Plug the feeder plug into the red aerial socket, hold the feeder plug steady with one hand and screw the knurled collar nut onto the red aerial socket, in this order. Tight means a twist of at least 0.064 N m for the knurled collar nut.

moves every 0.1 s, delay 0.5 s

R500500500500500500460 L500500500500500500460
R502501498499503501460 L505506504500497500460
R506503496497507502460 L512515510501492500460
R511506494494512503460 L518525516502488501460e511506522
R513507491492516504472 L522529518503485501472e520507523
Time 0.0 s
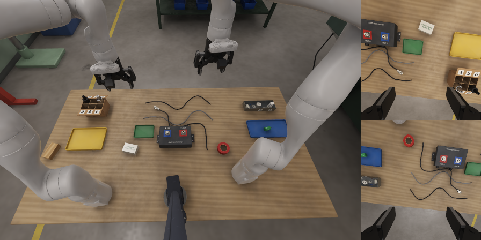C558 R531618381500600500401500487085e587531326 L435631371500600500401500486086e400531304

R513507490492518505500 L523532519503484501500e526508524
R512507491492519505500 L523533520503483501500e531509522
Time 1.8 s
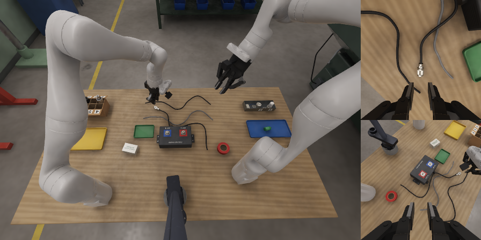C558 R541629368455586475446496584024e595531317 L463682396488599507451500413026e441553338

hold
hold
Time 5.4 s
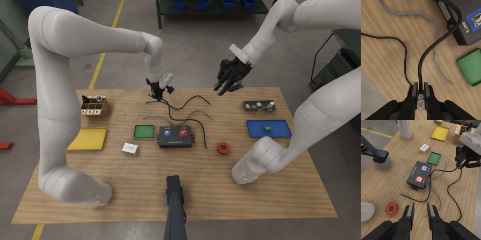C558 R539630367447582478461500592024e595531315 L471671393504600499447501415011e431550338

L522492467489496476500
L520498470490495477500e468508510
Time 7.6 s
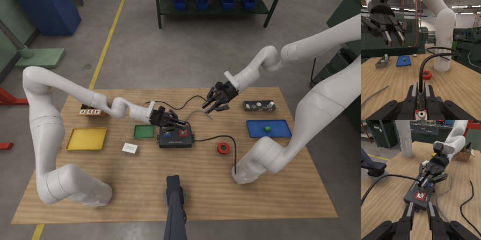C558 R529653360426559468461500592024e621550342 L501672349596514478477500403011e359617367

hold
hold
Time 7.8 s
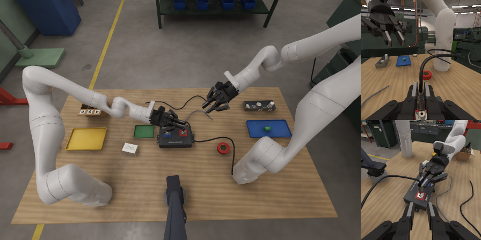C558 R529653361426559468461500592024e621550342 L501672349596514478477500403011e359617367

hold
hold
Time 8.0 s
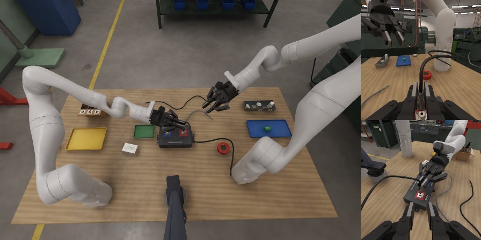C558 R529653361426559468461500592024e621550342 L501672350596514478477500403011e359617367

hold
hold
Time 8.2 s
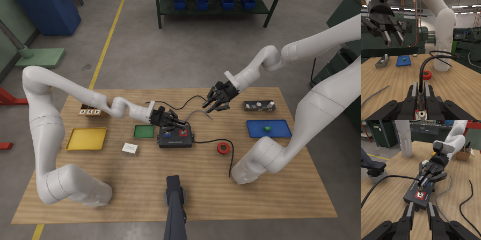C558 R529653361426559468461500592024e621550342 L501672350596514478477500403011e359617367

hold
hold
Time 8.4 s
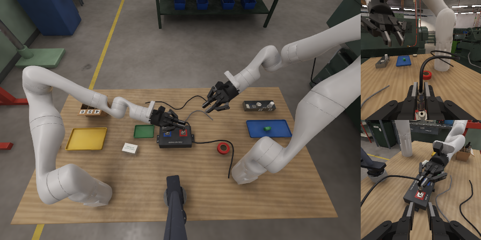C558 R529653361426559468461500592024e621550342 L501672349596514478477500403011e359617367

hold
hold
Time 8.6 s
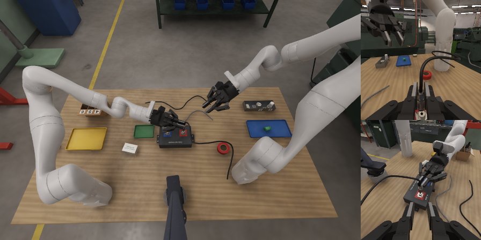C558 R529653361426559468461500592024e621550342 L501672349596514478477500403011e359617367

hold
hold
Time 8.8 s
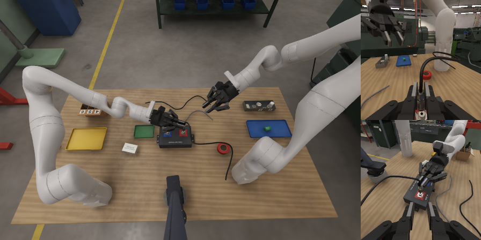C558 R529653361426559468461500592024e621550342 L501672349596514478477500403011e359617367

hold
hold
